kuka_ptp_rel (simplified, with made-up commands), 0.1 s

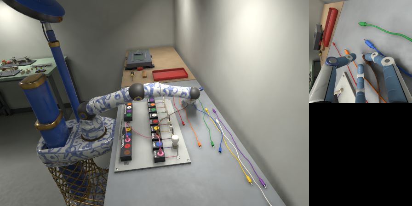R joints 15 64 31 50 28 68 83, 704 173 35, 7 80 -59, -5 -59 -80, 26, tips 0 -21 147, 18 11 147, -18 11 147. Torso joints 432. Base. Camera 412 -934 702, 4 85 -52, 99 -9 -7

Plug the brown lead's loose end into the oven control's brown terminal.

PTP_REL {A1 0.01, A2 0.38, A3 -0.03, A4 0.21, A5 0.04, A6 -0.39, A7 -0.44}
GRIP(25.4)
